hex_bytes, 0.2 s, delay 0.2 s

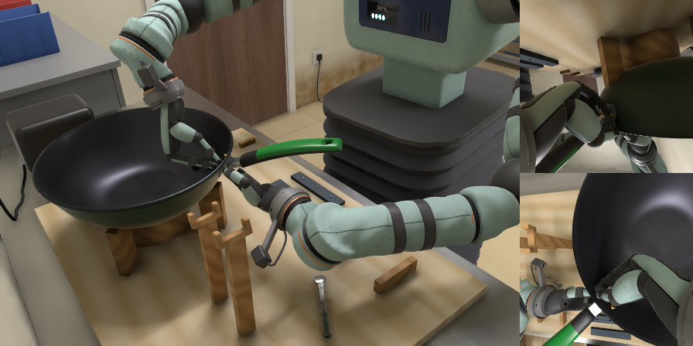R -99 379 602, 83 46 -31, -51 86 -9, 0, tips 12 35 104, 18 40 105, 3 38 104. L -84 390 603, -75 -54 38, 3 -60 -80, 0, tips 15 -29 90, 16 -46 90, 5 -36 61. Base. Camera 1397, -4 56 83, 100 7 0

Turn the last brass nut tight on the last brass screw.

800800800800800800FEC8008008008008008008008008008057ED7FC8EC755BE2FFF8008008008008008008007FF7F0800800800
